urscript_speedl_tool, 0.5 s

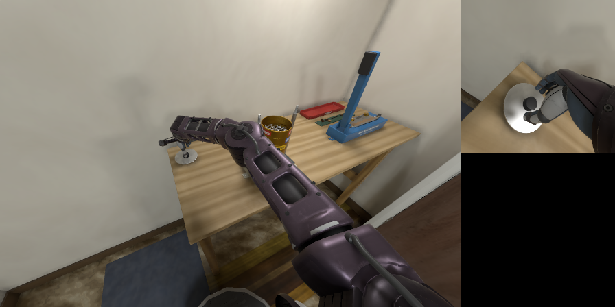R -217 458 521, 0 100 -1, -41 1 91, 50, tips 13 8 105, 17 71 105, 4 71 105, -11 71 102, -23 73 92. Base. Head -20 42. Camera 502, -1 67 74, 100 1 0

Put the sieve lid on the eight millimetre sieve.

speedl(in_tool([-0.001, 0.000, 0.032, 0.00, 0.00, 0.00]), a=5)
rq_move(173)
set_thumb([0.000, 0.025, 0.000])
set_index([0.000, -0.027, 0.000])
set_middle([0.000, -0.027, 0.000])
set_ring([0.000, -0.027, 0.000])
set_little([0.000, -0.024, -0.001])
set_base([0.000, 0.000, 0.000])
set_head([0.00, 0.00])
